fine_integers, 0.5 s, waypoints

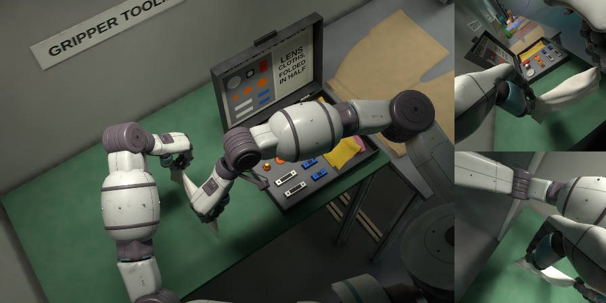R 494 458 197, 0 0 -100, -30 95 0, 0, tips 21 49 151, 25 66 153, 9 56 78. L 679 512 190, 0 1 -100, -30 95 1, 0, tips 22 -51 151, 31 -67 154, 6 -65 152. Base. Camera -41 510 1490, 48 -10 -87, -27 -96 -4
49421,45787,19717,4765,-31003,-7,0,2134,4867,15117,2501,6619,15341,874,5558,7848,67929,51220,19049,4721,-31028,-106,0,2177,-5104,15123,3087,-6704,15367,643,-6490,15188,0,0,0

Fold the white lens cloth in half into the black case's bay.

51251,39293,23426,4768,-30982,16,0,2394,6604,14443,2798,4836,14542,873,5558,7833,69911,44450,21867,4711,-31034,-117,0,2348,-6741,14489,2898,-5482,14826,615,-6294,15083,-3,-4,-4
